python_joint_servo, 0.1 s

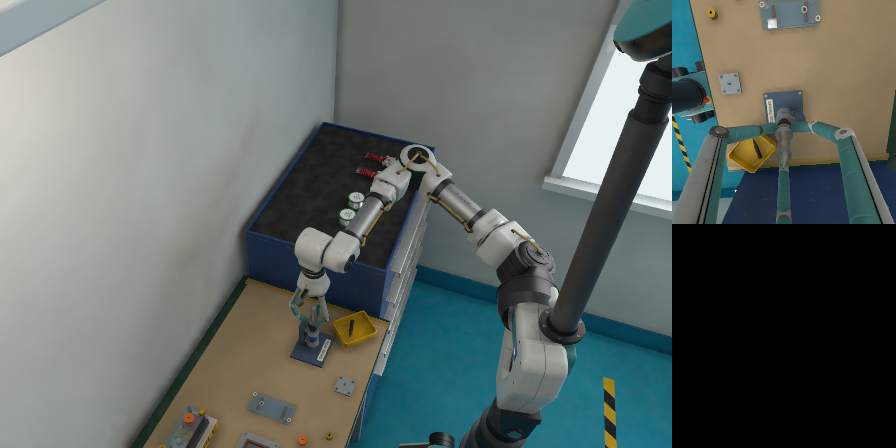R joints 110 42 -106 115 98 -80 114, 550 -139 139, 0 0 -100, 73 -68 0, 22, tips 0 -17 199, 15 10 199, -15 8 199. Torso joints 306. Camera 357 721 1340, 12 -72 -69, -98 -20 4
arm.servo_j([1.917, 0.728, -1.854, 2.009, 1.716, -1.400, 1.990])
arm.gripper.move(0.022)
arm.move_thumb(0.000, -0.017, 0.199)
arm.move_index(0.015, 0.010, 0.199)
arm.move_middle(-0.015, 0.008, 0.199)
torso.move(0.306)

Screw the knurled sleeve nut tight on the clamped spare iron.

arm.servo_j([1.924, 0.727, -1.863, 2.009, 1.720, -1.390, 2.585])
arm.gripper.move(0.006)
arm.move_thumb(0.000, -0.010, 0.197)
arm.move_index(0.005, 0.004, 0.196)
arm.move_middle(-0.003, 0.002, 0.195)
